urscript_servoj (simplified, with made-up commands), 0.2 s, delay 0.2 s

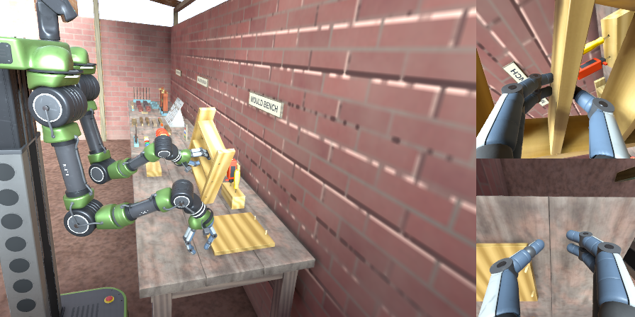R joints 20 2 114 18 -80 157, 504 -336 86, -1 3 -100, -99 -11 0, 34, tips 0 -26 145, 12 25 147, -12 25 147. L joints -36 10 115 -50 -100 10, 614 63 289, 97 20 -10, -19 51 -84, 12, tips 0 19 146, 12 -10 145, -12 -10 145. Torso joints 588. Base. Camera 278 -1248 745, 34 89 -31, 94 -33 8
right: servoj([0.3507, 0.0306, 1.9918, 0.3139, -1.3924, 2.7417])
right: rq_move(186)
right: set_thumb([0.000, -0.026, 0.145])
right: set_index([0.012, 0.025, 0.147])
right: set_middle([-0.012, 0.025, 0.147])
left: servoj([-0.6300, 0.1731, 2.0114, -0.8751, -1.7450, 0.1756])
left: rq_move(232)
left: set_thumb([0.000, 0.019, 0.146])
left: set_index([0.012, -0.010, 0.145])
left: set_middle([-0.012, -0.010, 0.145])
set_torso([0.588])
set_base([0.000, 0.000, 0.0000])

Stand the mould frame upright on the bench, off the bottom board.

right: servoj([0.3513, 0.0291, 1.9927, 0.3145, -1.3914, 2.7409])
right: rq_move(185)
right: set_thumb([0.000, -0.026, 0.146])
right: set_middle([-0.012, 0.025, 0.146])
left: servoj([-0.6907, 0.0484, 2.0284, -1.0777, -1.6154, -0.0036])
left: rq_move(254)
left: set_thumb([0.000, -0.016, 0.127])
left: set_index([0.012, 0.009, 0.135])
left: set_middle([-0.012, 0.010, 0.135])
set_base([0.000, 0.000, 0.0002])
